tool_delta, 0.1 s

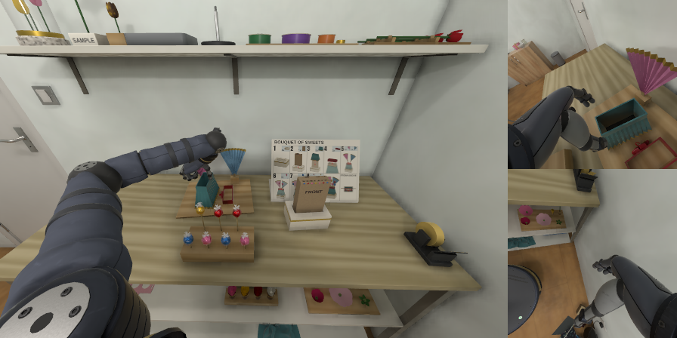R 472 403 -71, -32 91 -28, 69 42 59, 96, tips 15 -12 123, 21 106 124, 4 106 125, -13 107 122, -28 104 102. L -228 398 584, 1 97 26, 100 0 -4, 74, tips 15 -2 124, 24 -91 126, 6 -91 125, -10 -40 66, -22 -39 60. Base. Head 34 32. Camera 568, 0 52 85, 100 0 0

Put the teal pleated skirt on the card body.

Rt500500500 L500500510500500500499t500500500i500500500m500500500r500500500l500500500 B500500500 E499500
